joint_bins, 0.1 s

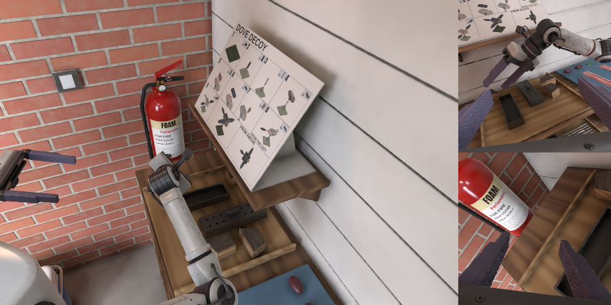R joints 52 31 -42 106 -145 72 78, 644 -114 186, 76 30 -57, -17 -76 -62, 74. L joints 15 36 6 136 -86 67 -23, 397 89 296, 37 -91 -17, -93 -37 -4, 128. Torso joints 362. Camera -29 -520 901, 72 24 -64, 33 -94 2

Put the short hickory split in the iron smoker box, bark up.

131 122 121 111 121 125 121 148 128 128 128 128 128 128 128 255 128
